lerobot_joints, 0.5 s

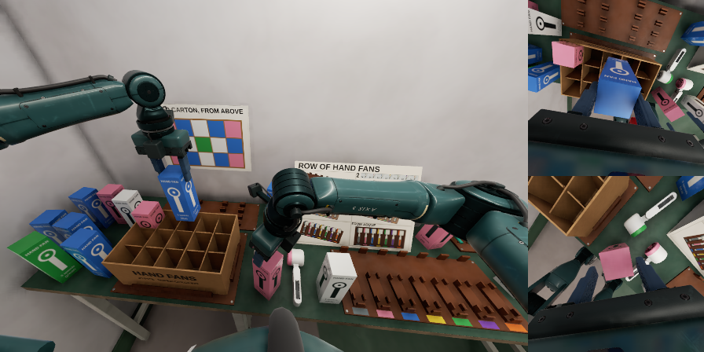R joints 80 20 -84 118 -105 87 40, 352 18 191, 12 18 -98, 83 -55 0, 64. L joints 111 53 -99 96 103 -96 44, 472 274 305, 0 0 -100, 0 -100 0, 55. Torso joints 421. Base. Head 5 36. Camera 117 8 579, 81 7 -59, 9 -100 0
{"right_j1.pos": 80.4, "right_j2.pos": 20.1, "right_j3.pos": -84.0, "right_j4.pos": 118.0, "right_j5.pos": -104.7, "right_j6.pos": 87.4, "right_j7.pos": 40.4, "right_grip.pos": 59, "left_j1.pos": 110.5, "left_j2.pos": 52.7, "left_j3.pos": -99.3, "left_j4.pos": 96.4, "left_j5.pos": 102.9, "left_j6.pos": -95.9, "left_j7.pos": 43.6, "left_grip.pos": 50, "t1.pos": 421.0, "forward.pos": 0.0, "left.pos": 0.0, "turn_left.pos": 0.0, "pan.pos": 5.0, "tilt.pos": 36.1}

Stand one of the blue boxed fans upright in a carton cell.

{"right_j1.pos": 80.6, "right_j2.pos": 20.0, "right_j3.pos": -83.7, "right_j4.pos": 118.0, "right_j5.pos": -104.4, "right_j6.pos": 87.5, "right_j7.pos": 40.5, "right_grip.pos": 59, "left_j1.pos": 109.3, "left_j2.pos": 47.2, "left_j3.pos": -100.7, "left_j4.pos": 97.4, "left_j5.pos": 103.4, "left_j6.pos": -92.0, "left_j7.pos": 49.4, "left_grip.pos": 47, "t1.pos": 419.0, "forward.pos": 0.0, "left.pos": 0.1, "turn_left.pos": 0.0, "pan.pos": 5.0, "tilt.pos": 36.1}
